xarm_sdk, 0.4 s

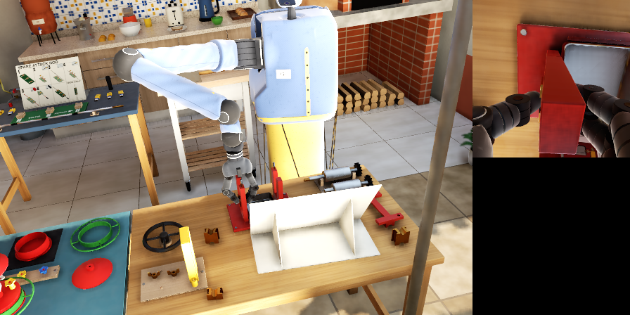R 644 -246 93, 8 4 -100, -26 96 2, 21, tips 0 -22 176, 15 22 177, -15 22 178. Base. Camera 1887 -82 1039, -85 -11 -52, -7 99 -11
arm.set_servo_cartesian([644.0, -245.6, 92.6, 178.8, 4.9, -164.8])
arm.set_gripper_position(119)
arm.move_thumb(0.0, -22.1, 175.8)
arm.move_index(15.2, 22.0, 177.3)
arm.move_middle(-15.2, 21.6, 177.9)
base.move(0.0, 0.0, 0.0)

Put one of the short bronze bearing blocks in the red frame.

arm.set_servo_cartesian([644.1, -245.3, 91.3, 178.8, 4.9, -164.8])
arm.set_gripper_position(157)
arm.move_thumb(0.0, -26.2, 176.1)
arm.move_index(15.2, 26.2, 177.6)
arm.move_middle(-15.2, 25.8, 178.2)
base.move(-0.1, -0.1, 0.0)
